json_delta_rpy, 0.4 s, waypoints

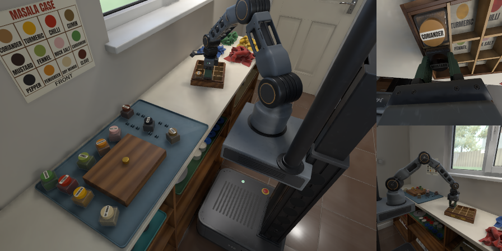R 461 -298 70, 1 0 -100, 32 -95 0, 35. Base. Camera 46 734 703, 33 -64 -69, -88 -48 2

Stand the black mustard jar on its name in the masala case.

{"arm": {"position": {"x": -0.1, "y": -0.1, "z": -7.1}, "rotation": {"roll": 0.0, "pitch": -0.1, "yaw": 0.0}, "grip": 0.48}}
